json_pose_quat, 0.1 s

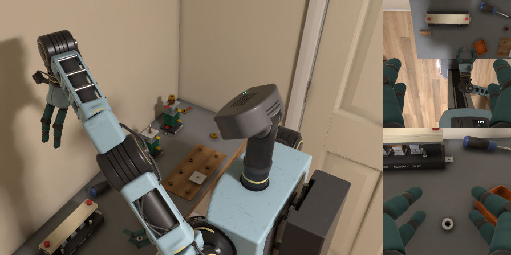R 407 1 57, 87 -3 -50, -3 -100 0, 61, tips 19 -39 131, 19 38 131, -19 38 131, -19 -38 131. L 505 120 513, 0 0 -100, 0 -100 0, 112, tips 19 66 131, 19 -66 131, -19 -66 131, -19 66 131. Base. Camera -214 786 1302, 38 -67 -64, -86 -51 3
{"right": {"position": [0.407, 0.001, 0.057], "rotation": [0.008, 0.866, -0.013, 0.500], "gripper": 0.061, "thumb": [0.019, -0.039, 0.131], "index": [0.019, 0.038, 0.131], "middle": [-0.019, 0.038, 0.131], "ring": [-0.019, -0.038, 0.131]}, "left": {"position": [0.505, 0.120, 0.513], "rotation": [0.000, 1.000, 0.000, 0.000], "gripper": 0.112, "thumb": [0.019, 0.066, 0.131], "index": [0.019, -0.066, 0.131], "middle": [-0.019, -0.066, 0.131], "ring": [-0.019, 0.066, 0.131]}, "base": [0.000, 0.000, 0.000]}

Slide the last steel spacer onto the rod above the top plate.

{"right": {"position": [0.406, 0.001, 0.053], "rotation": [0.007, 0.866, -0.013, 0.499], "gripper": 0.058, "thumb": [0.019, -0.036, 0.131], "index": [0.019, 0.035, 0.131], "middle": [-0.019, 0.035, 0.131], "ring": [-0.019, -0.035, 0.131]}}
